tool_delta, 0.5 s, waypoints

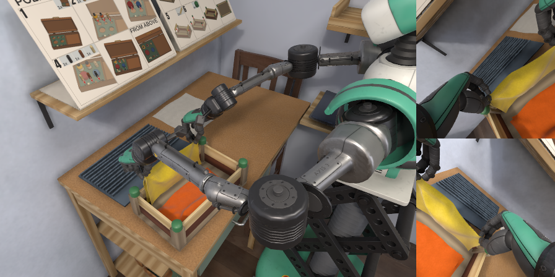R -50 640 744, 1 100 0, -85 1 53, 0, tips 18 38 123, 23 51 124, 7 45 125, -10 43 56, -22 42 51. L -192 635 580, 0 100 -1, 67 -1 -75, 0, tips 20 -47 122, 23 -61 124, 5 -45 123, -10 -43 56, -22 -41 51. Base. Camera 1585, 0 65 76, 100 0 0

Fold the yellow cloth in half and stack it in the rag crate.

R503483513t500517493i499494497m498492495r500500500l500500500 L503517513t498488494i499506498m501504497r500500500l501501501 B500500500
